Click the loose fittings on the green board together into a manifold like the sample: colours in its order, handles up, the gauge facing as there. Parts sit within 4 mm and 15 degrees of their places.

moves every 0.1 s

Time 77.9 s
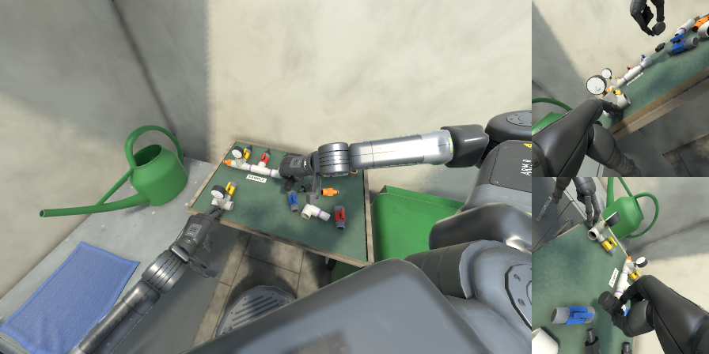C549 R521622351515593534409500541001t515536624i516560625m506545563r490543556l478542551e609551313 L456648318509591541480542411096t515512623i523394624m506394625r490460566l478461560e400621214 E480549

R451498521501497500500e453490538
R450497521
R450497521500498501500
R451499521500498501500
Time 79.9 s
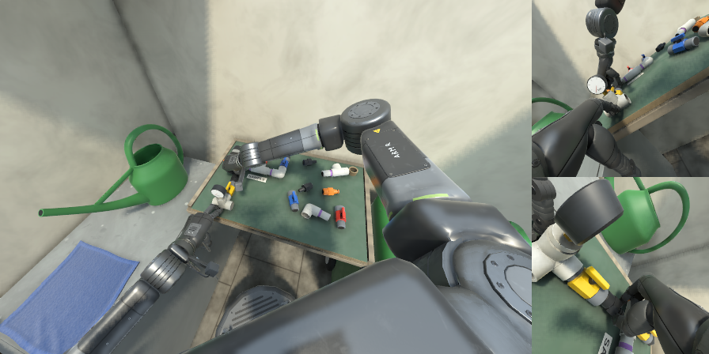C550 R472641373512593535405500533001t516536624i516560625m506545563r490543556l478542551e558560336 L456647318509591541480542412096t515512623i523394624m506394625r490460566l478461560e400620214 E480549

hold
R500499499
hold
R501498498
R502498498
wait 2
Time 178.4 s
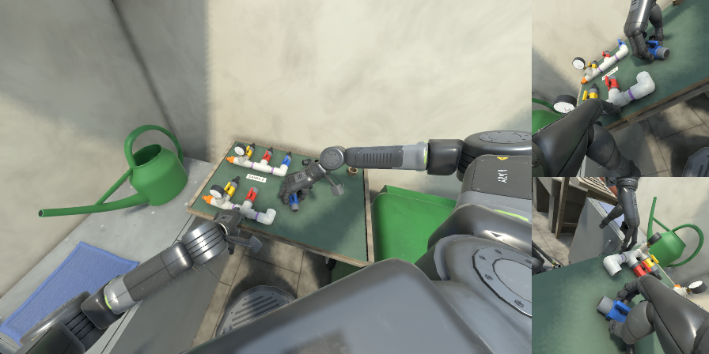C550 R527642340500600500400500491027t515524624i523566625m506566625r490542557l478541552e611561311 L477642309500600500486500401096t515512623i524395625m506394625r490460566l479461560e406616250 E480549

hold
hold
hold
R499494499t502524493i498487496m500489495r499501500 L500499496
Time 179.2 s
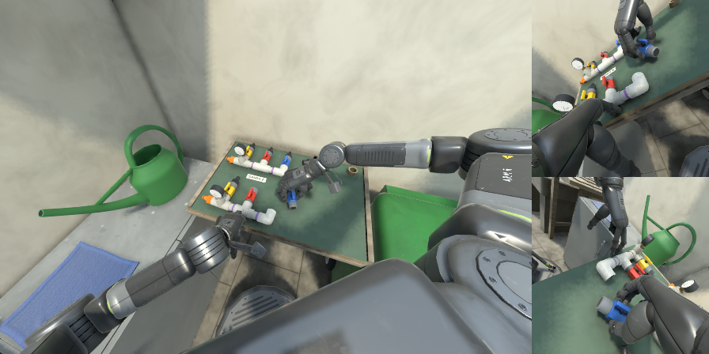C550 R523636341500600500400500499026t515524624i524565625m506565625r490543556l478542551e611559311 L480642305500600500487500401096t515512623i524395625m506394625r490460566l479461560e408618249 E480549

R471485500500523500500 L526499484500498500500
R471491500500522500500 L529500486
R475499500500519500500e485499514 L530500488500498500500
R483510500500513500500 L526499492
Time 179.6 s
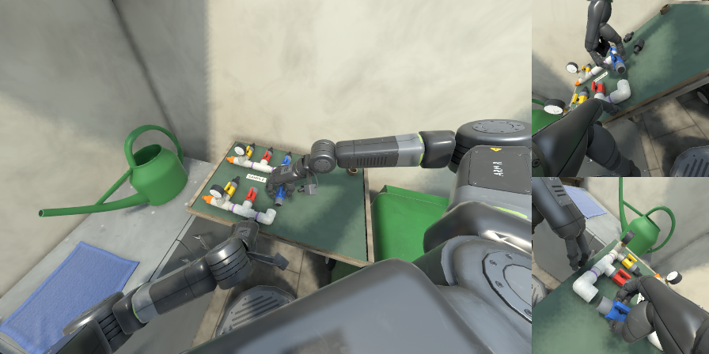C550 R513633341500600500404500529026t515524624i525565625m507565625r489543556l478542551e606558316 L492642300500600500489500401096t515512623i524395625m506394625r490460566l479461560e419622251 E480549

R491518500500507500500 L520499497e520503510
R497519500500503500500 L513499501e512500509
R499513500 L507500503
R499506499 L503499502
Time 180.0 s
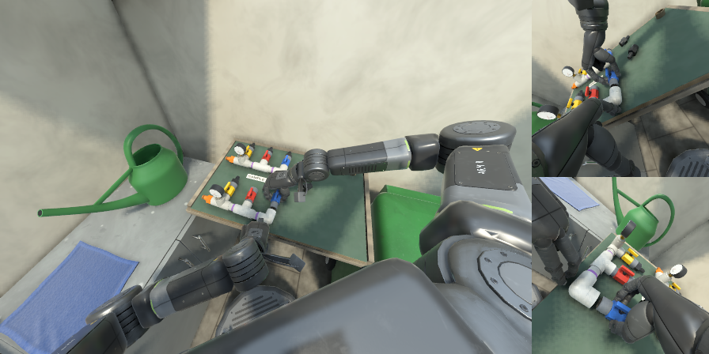C550 R510640341500600500406500535026t515524624i525565625m507565625r489543556l478542551e603561318 L498641299500600500489500401096t515512623i524395625m506394625r490460566l479461560e425623254 E480549

R500502499
Rt505536486i496481493
hold
hold
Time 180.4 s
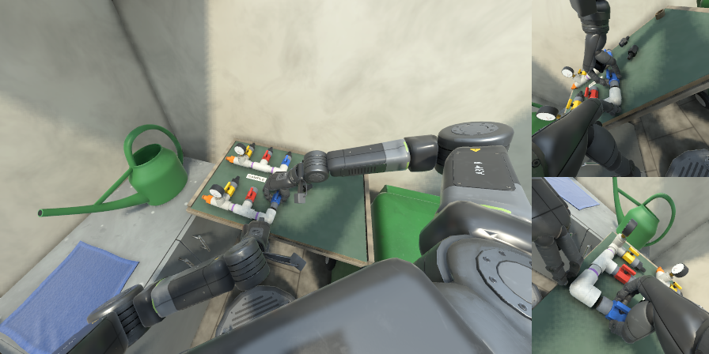C550 R511640341500600500406500535026t515524624i524565625m507565625r489543556l478542551e603561318 L499641300500600500489500401096t515512623i524395625m506394625r490460566l479461560e425623254 E480549

hold
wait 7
R498499498 L499499500
R497500497
R497500496500501500500 L499499501
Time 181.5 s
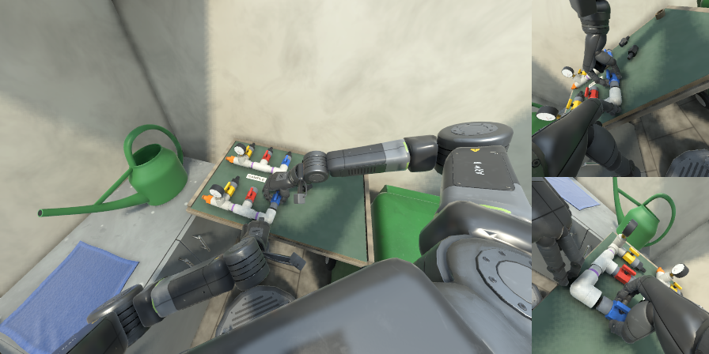C550 R510641341500600500406500535026t515524624i524565625m507565625r489543556l478542551e603561318 L498641300500600500489500401096t515512623i524395625m506394625r490460566l479461560e425623254 E480549

R497500495
R497499494 L500500501
R497499492 L500500501500499500500
R496500491
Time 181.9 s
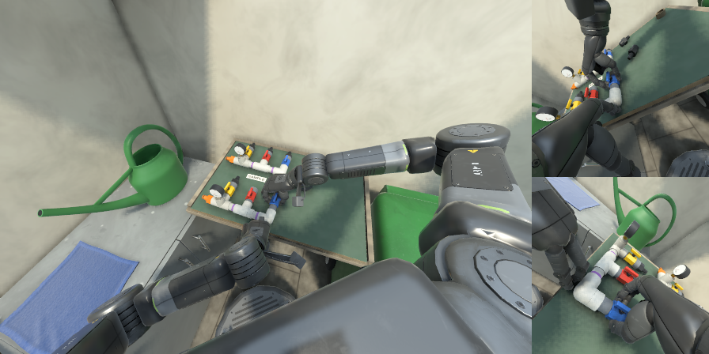C550 R509641339500600500407500536026t515524624i523565625m507565625r489543556l478542551e603562318 L499642301500600500490500401096t515512623i524395625m506394625r490460566l479461560e425623255 E480549

R496500491 L499499500
R496500492
R497500494
R498500496
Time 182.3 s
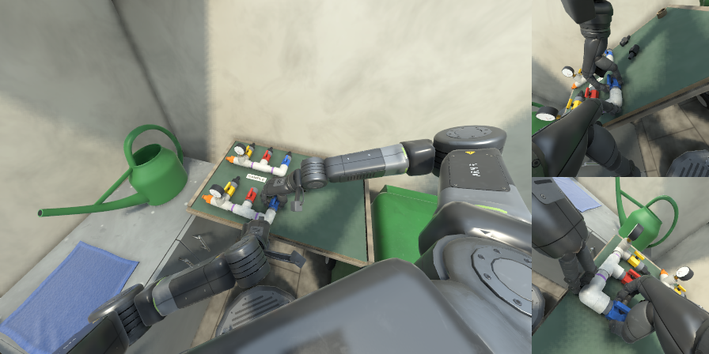C550 R508641336500600500407500536026t515524624i523565625m507565625r489543556l478542551e602563318 L498642301500600500490500400096t515512623i524395625m506394625r490460566l479461560e425623255 E480549

hold
R499499499
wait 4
Rt503521494i499490497m499490496
Rt500502500i500499500m500499500
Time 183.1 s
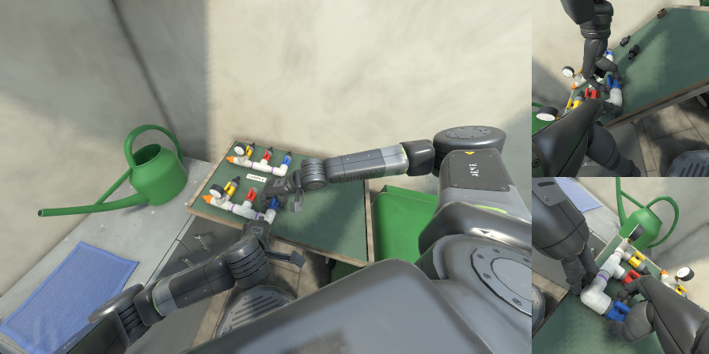C550 R508641335500600500407500536026t515524624i524565625m507565625r489543556l478542551e602563318 L498642301500600500490500400096t515512623i524395625m506394625r490460566l479461560e425623255 E480549

Rt500499500i500501500m500501500
Rt500499500i500502500m500502500
Rt500499500i500502500m500502500
Rt500498500i500502500m500502500
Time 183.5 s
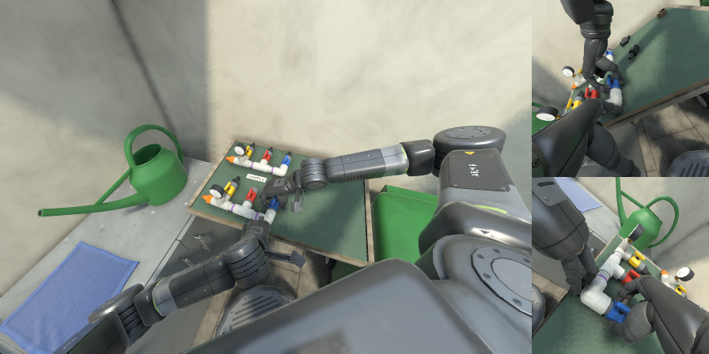C550 R508641335500600500407500536031t515521625i524567626m507568626r489543556l478542551e602563318 L498642301500600500490500400096t515512623i524395625m506394625r490460566l479461560e425623255 E480549

Rt500494500i500507500m500507500r500499502l500499501
Ri500509500m500509500r500498506l501498505
Rt500497500m499507500r500499504l500499503
Rr501497504l501499505
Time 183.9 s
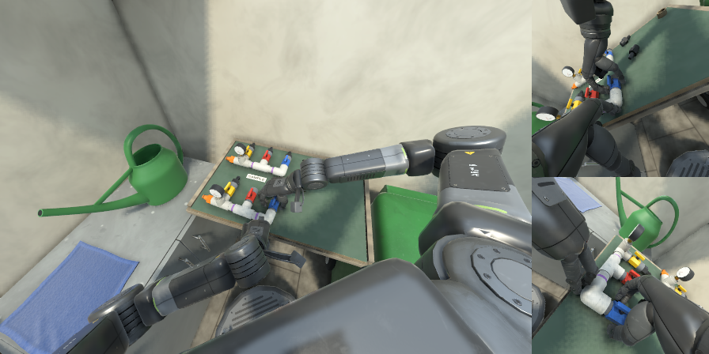C550 R508641335500600500407500536045t515516625i524576626m507576626r490541561l478540555e602563318 L498642301500600500490500400096t515512623i524395625m506394625r490460566l479461560e425623255 E480549

Rr501498504l501499504
hold
R499498499r500500502l500500502
R499495499
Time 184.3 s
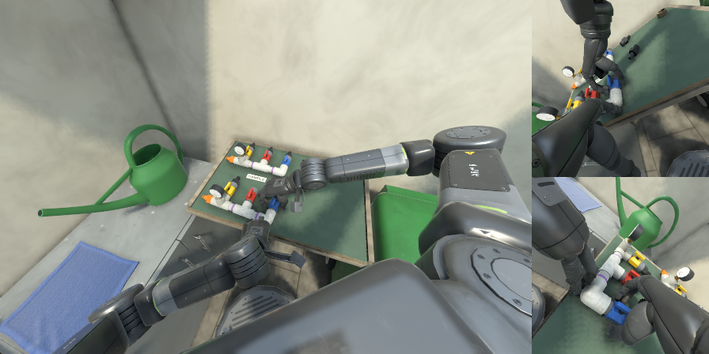C550 R508641335500600500407500536046t515516625i524577626m506577626r491539565l479539559e602563318 L498642301500600500490500400096t515512623i524395625m506394625r490460566l479461560e425623255 E480549

R499489499r499501501l500500501
R499483499
R499479499
R499477500
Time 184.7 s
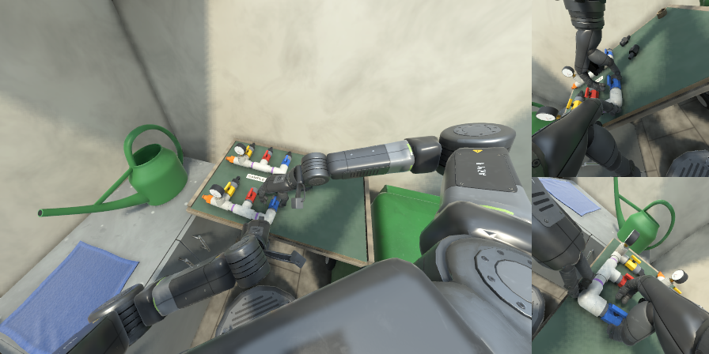C550 R508635335500600500407500536046t515516625i524577626m506577626r490540566l478539559e604561317 L498642301500600500490500400096t515512623i524395625m506394625r490460566l479461560e425623255 E480549

R499480500
R499485499
R499491499
hold
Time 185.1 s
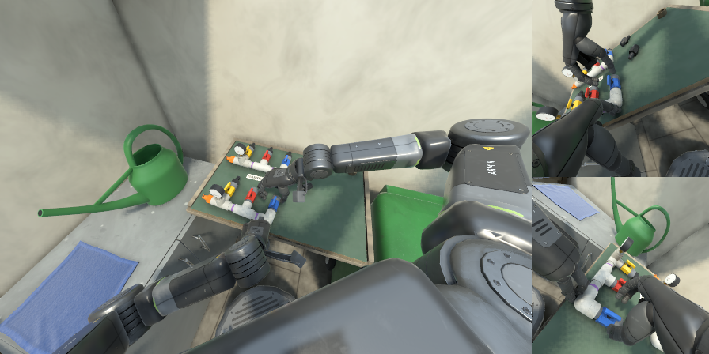C550 R508629335500600500407500536046t515516625i524577626m506577626r490540566l478539560e605558317 L498642301500600500490500400096t515512623i524395625m506394625r490460566l479461560e425623255 E480549

R500498500
hold
hold
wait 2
Rt500499500i499503500m500497499
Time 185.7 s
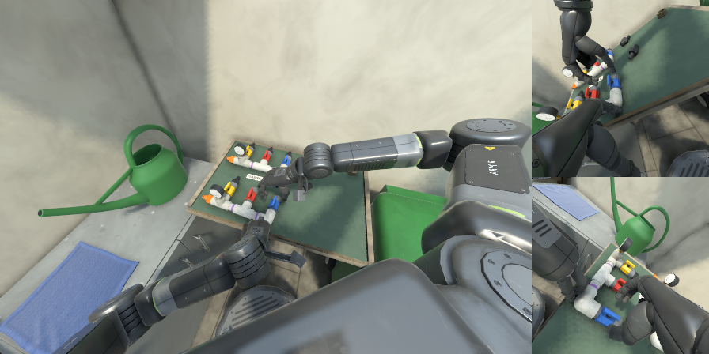C550 R508629335500600500407500536046t515516625i524577626m506577626r490540566l478539560e605558317 L498642301500600500490500400096t515512623i524395625m506394625r490460566l479461560e425623255 E480549

Rt499491501i497512501m499483490
Rt500480500i495521500m499474475
Rt500476498i494523498m500473459
Rt500481497i494516497m500484465
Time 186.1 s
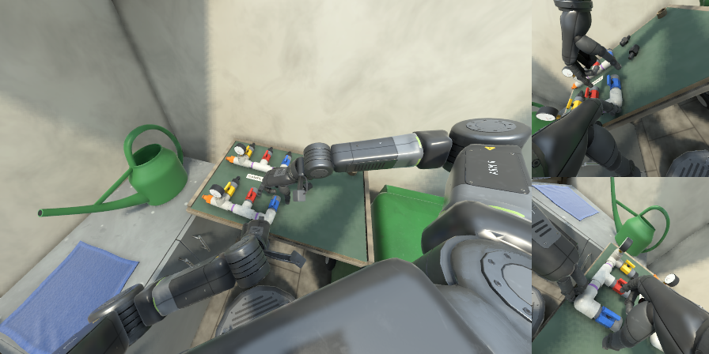C550 R508629335500600500407500536064t515495624i518602625m505546590r490540566l478539560e605558317 L498642301500600500490500400096t515512623i524395625m506394625r490460566l479461560e425623255 E480549

R499499499i498507498m501495480
Ri498502499m501498493
Rm501500495
Rm500500496
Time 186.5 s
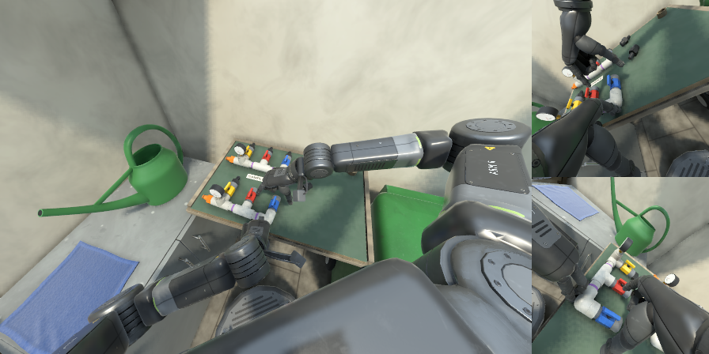C550 R508629335500600500407500536072t515488623i515606624m506543576r490540566l478539560e605558317 L498642301500600500490500400096t515512623i524395625m506394625r490460566l479461560e425623255 E480549

hold
hold
R502498503500502500500t500511502i500490502
R506496508500504500500t500516502i500484502e503495497
R513495518500509500500t500516501i500484501
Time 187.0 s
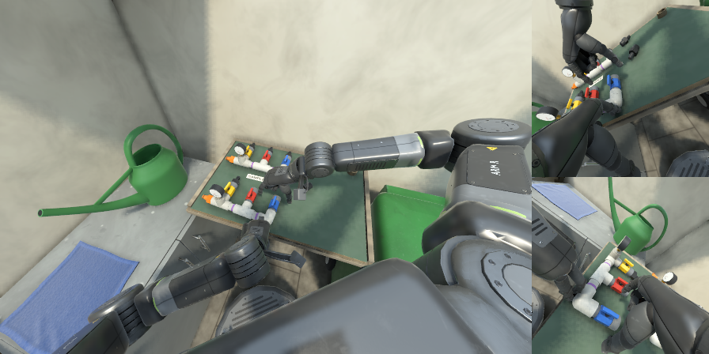C550 R509628337500600500408500538058t515497624i515596626m506544575r490540566l478539560e606558316 L498642301500600500490500400096t515512623i524395625m506394625r490460566l479461560e425623255 E480549

R520496526500514500500t500512500i500489500
R527497533500518500500t500511500i500489500
R529498536500520500500t500513500i500488500
R530499538501521500500t500512500i500489500
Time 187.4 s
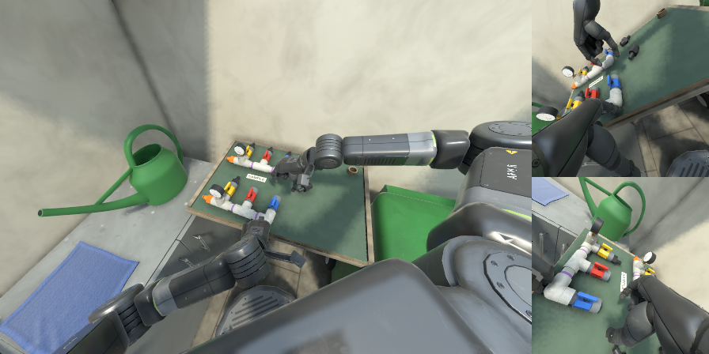C550 R519627350500600500419500559034t515513625i515580626m506544575r490540566l478539560e610557311 L498642301500600500490500400096t515512623i524395625m506394625r490460566l479461560e425623255 E480549

R529499537501520500500t500502500i500497500
R529499537500520500500t501513498i501486498m500500498r500500499l500500498
R530498538500521499500t500501500i500496500m500500499r500500501l501500500
R530498538500521499500i500499500m500500501r500500501e500497500
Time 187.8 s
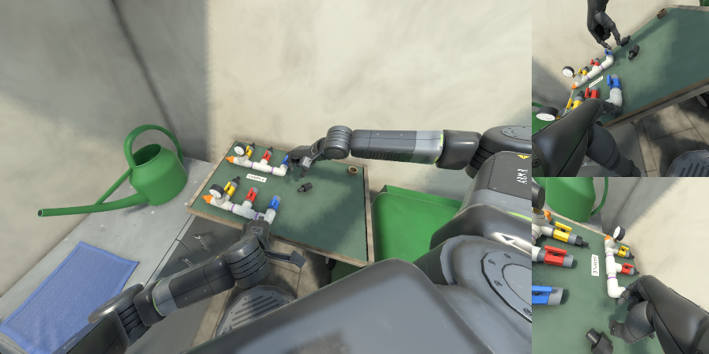C550 R532627365500600500439500580017t515524624i516568625m506543573r490540565l479539559e613557309 L498642301500600500490500400096t515512623i524395625m506394625r490460566l479461560e425623255 E480549

R530498538500520500500t500498501m500500501l500500501e499497501
R529498537501520500500e497499503
R529499536501520500500e496501504
R528499536501520499500e494499507
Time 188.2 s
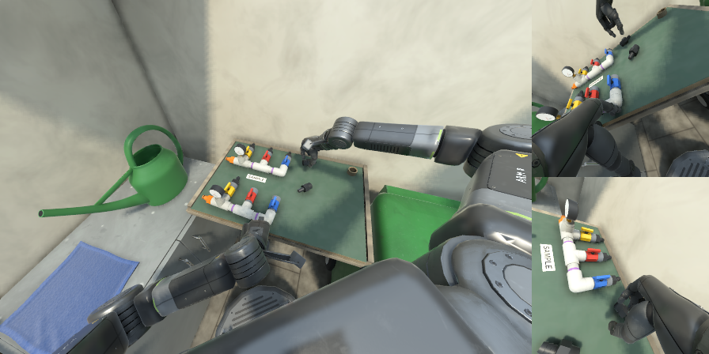C550 R544628381499600500465500594021t515522625i515572625m506543574r490540566l478539560e612557310 L498642301500600500490500400096t515512623i524395625m506394625r490460566l479461560e425623254 E480549

R526499533500518499500e493501507
R519498525500514500500e495503505
R513498516501509500500e497500503
R506499507
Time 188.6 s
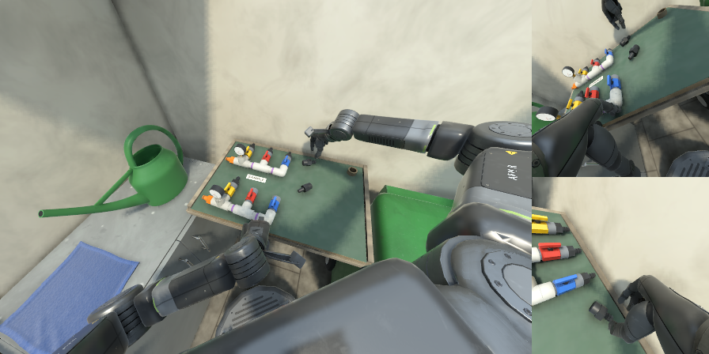C550 R553628392499600500485500599021t515522625i515572625m506543574r490540566l478539560e609557312 L498642301500600500490500400096t515512623i524395625m506394625r490460566l479461560e425623254 E480549

R501497502
R499499499500501500500
hold
hold
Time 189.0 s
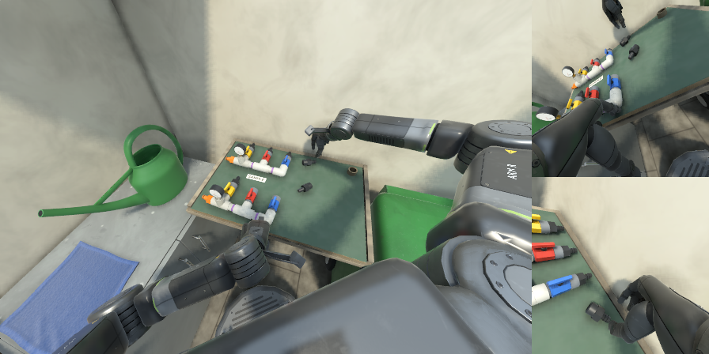C550 R554627393500600500487500599021t515522625i515572625m506543574r490540566l478539560e609557313 L498642301500600500490500400096t515512623i524395625m506394625r490460566l479461560e425623254 E480549

hold
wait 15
R499502499
R500506499
R500513499500500499500
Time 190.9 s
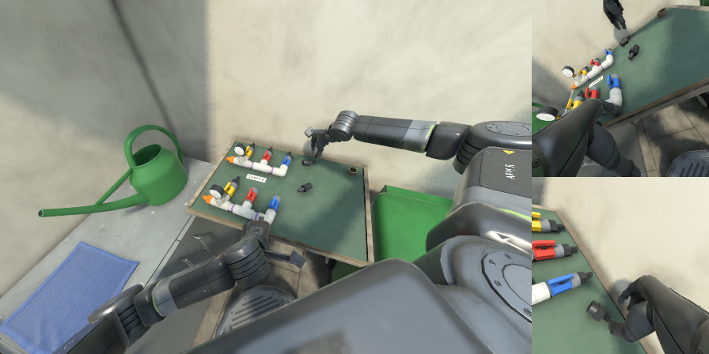C550 R554629393500600500487500599021t515522625i515572625m506543574r490540566l478539560e609557313 L498642301500600500490500400096t515512623i524395625m506394625r490460566l479461560e425623254 E480549

R500517499
R499520499
R499520499500501500500
R500518499
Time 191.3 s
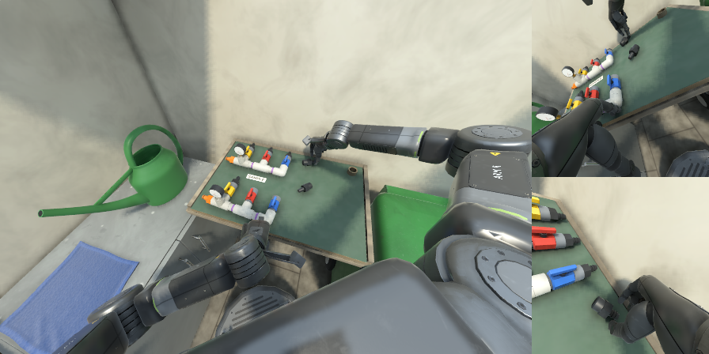C550 R554638392500600500487500599021t515522625i515572625m506543574r490540566l478539560e607560314 L498642301500600500490500400096t515512623i524395625m506394625r490460566l479461560e425623254 E480549

R499514499
R499510499
R499505499
R500502499
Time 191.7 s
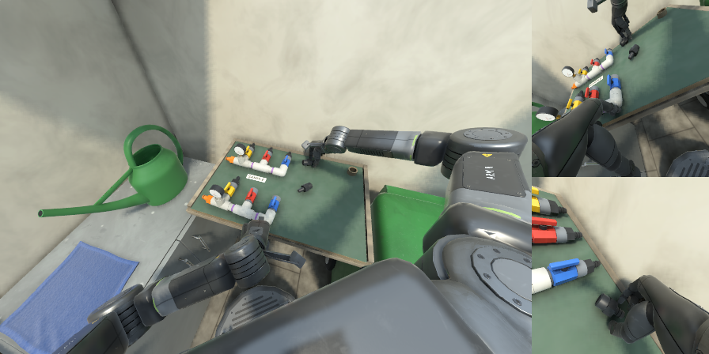C550 R554642392500600500487500599021t515522625i515572625m506543574r490540566l478539560e606562315 L498642301500600500490500400096t515512623i524395625m506394625r490460566l479461560e425623254 E480549

hold
hold
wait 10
Rt500505500i500497500
Rt500507500i500496500
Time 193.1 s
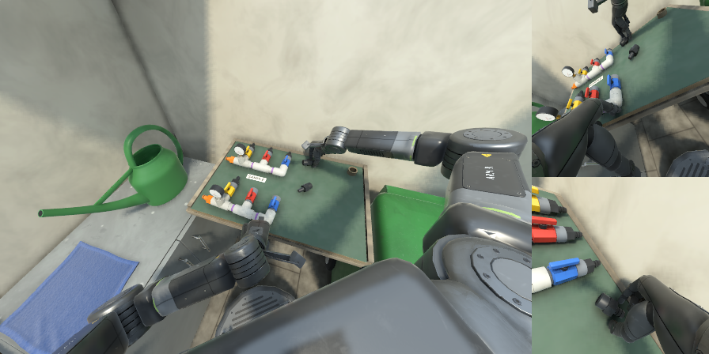C550 R554642392500600500487500599017t515525625i516570625m506543574r490540566l478539560e606562315 L498642301500600500490500400096t515512623i524395625m506394625r490460566l479461560e425623254 E480549

Rt500507500i500496500
Rt500506500i500495500
Rt500505500i500495500
Rt500505500i500495500
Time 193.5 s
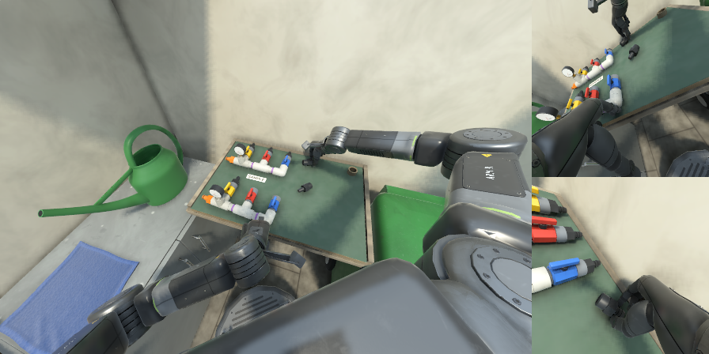C550 R554642392500600500487500599007t515532625i516565626m506543574r490540566l478539560e606562315 L498642301500600500490500400096t515512623i524395625m506394625r490460566l479461560e425623254 E480549

Rt500506500i500495500
Rt500506500i500495500
Rt500502500i500498500
Rt501507497i501493497m500500499r500500499l501500499
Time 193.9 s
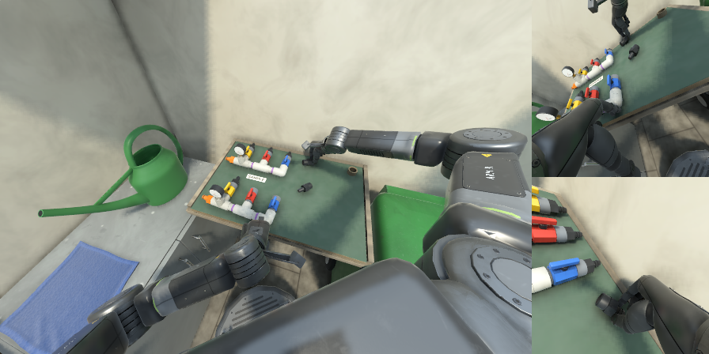C550 R554642392500600500487500599003t515535625i516562626m506543574r490540566l478539560e606562315 L498642301500600500490500400096t515512623i524395625m506394625r490460566l479461560e425623254 E480549

Rt501514494i502486495m500500497r500500497l501500497
Rt502518493i503483494
Rm500500497r500500497l501500497
Rm500500497r500500497
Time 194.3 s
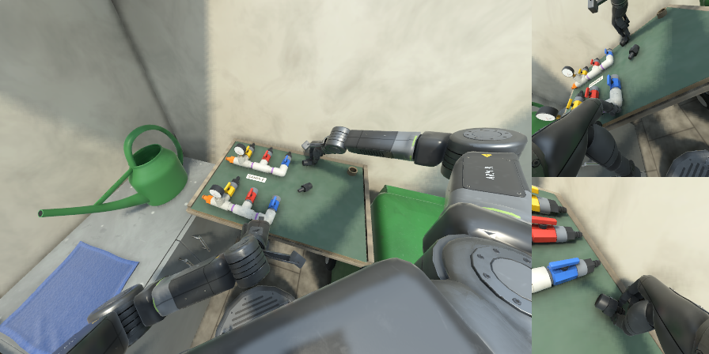C550 R554642392500600500487500599001t515536624i517560625m506544571r490540563l479539556e606562315 L498642301500600500490500400096t515512623i524395625m506394625r490460566l479461560e425623254 E480549

Rm500500497l501500498
Rm500500497r500500497l500500498
hold
Rm500500497r500501497l500500498
hold
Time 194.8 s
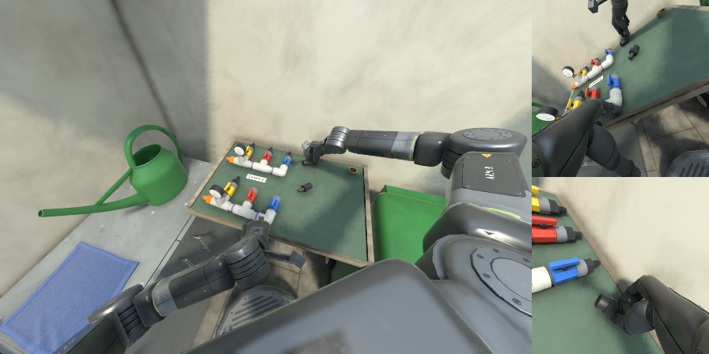C550 R554642392500600500487500599001t515536624i517560625m506544566r490540559l479540553e606562315 L498642301500600500490500400096t515512623i524395625m506394625r490460566l479461560e425623254 E480549

Rm500500497r500501498l500501498
hold
hold
Rm500501499r500501499l500501499
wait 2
R499494499t503517494m500501499r499502499
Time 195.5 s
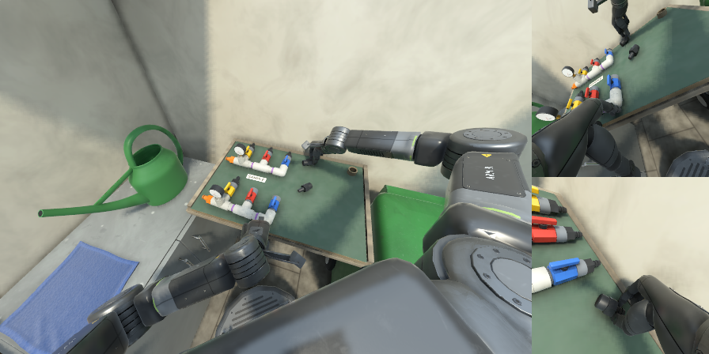C550 R554642392500600500487500599001t515536624i517561625m506545563r490542556l478541551e606562315 L498642301500600500490500400096t515512623i524395625m506394625r490460566l479461560e425623254 E480549

R498489498500498500500 L499499498500501500500
R492483493500494500500 L498499497
R485481486500489500500 L497499496500501500500
R476481477500483500500 L497499496
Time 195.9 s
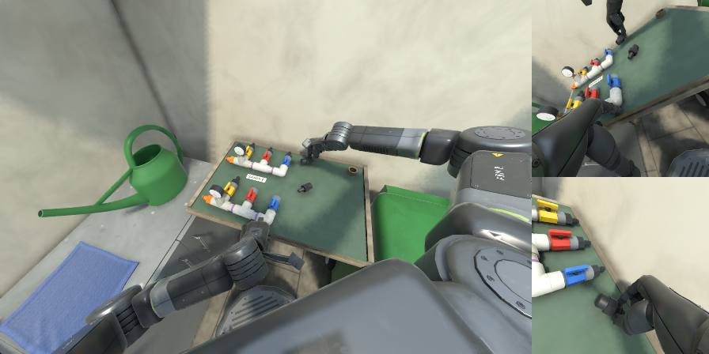C550 R550636389500600500477500597002t516536624i517561625m506545562r490543556l478541551e608560313 L498642300500600500489500401096t515512623i524395625m506394625r490460566l479461560e424623254 E480549

R470484470500477500500e507492494 L498499497500501500500
R465488466500474500500e505491496
R464492465500473500500
R464495465500472500500 L499499500
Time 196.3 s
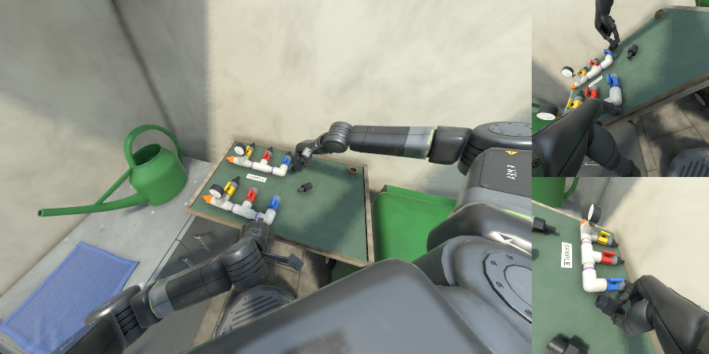C550 R536631375501600501443500582002t516536624i517561625m506545562r490543556l478541551e610557312 L497641300500600500488500401096t515512623i524395625m506394625r490460566l479461560e424623254 E480549

R463497464499471500500
R462497465499472500500
R464498467500473500500
R469503471500477500500
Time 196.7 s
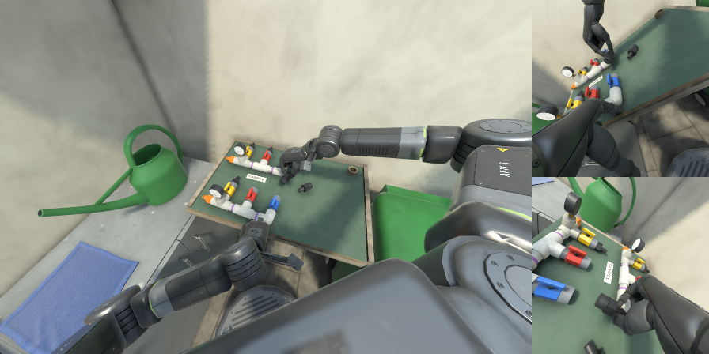C550 R522631362501600501416500554002t516536624i517561625m506545562r490543556l478541551e608557314 L497642300500600500488500401096t515512623i524395625m506394625r490460566l479461560e424623254 E480549

R476509476500482500500
R486517486500489500500e491502508
R493521493e492506506
R498518498500499500500e494507504
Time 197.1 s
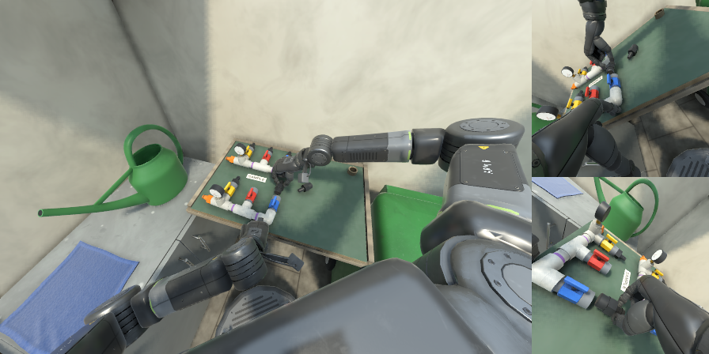C550 R517638357501600501409500542002t516536624i517561625m506545562r490543556l478541551e604559317 L498642300500600500488500401096t515512623i524395625m506394625r490460566l479461560e424623254 E480549

R499513499e497505502
hold
R500501499500500500500
hold
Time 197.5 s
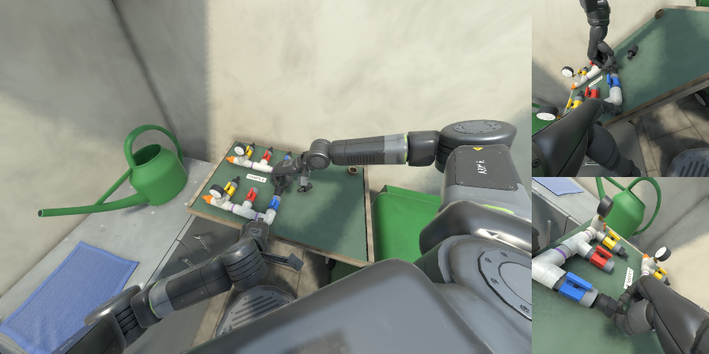C550 R517641357501600500409500542002t516536624i517561625m506545562r490543556l478541551e603560318 L497642300500600500488500401096t515512623i524395625m506394625r490460566l479461560e424623254 E480549

hold
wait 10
R498500498500499500500
R498500497500498500500t503516494
R497501495500498500500 L500499500
